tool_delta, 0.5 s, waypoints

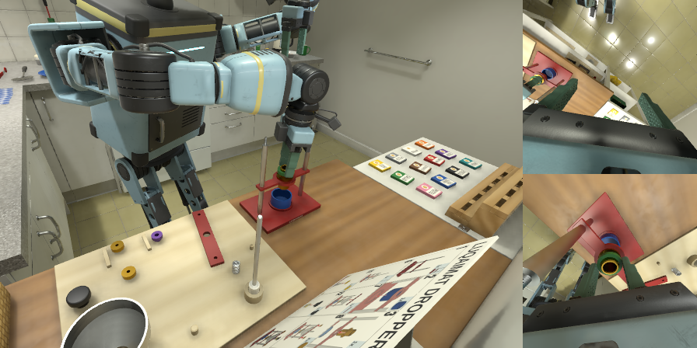R 86 354 563, -9 100 -2, 19 0 -98, 43. L 106 139 889, 0 100 0, 49 0 87, 110. Base. Camera 488, 4 56 83, 100 -6 0

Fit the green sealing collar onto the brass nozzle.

R501500511501499500492 L500500500
